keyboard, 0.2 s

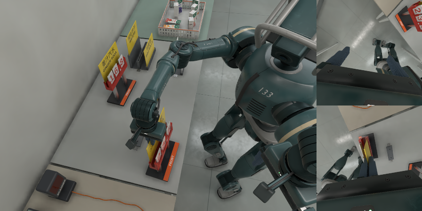R -73 705 333, 1 100 0, -94 1 34, 2. L 225 514 121, 0 100 0, -26 0 97, 110. Base. Camera 1822, -6 82 57, 100 7 0

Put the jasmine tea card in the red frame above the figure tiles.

R> f3 x2
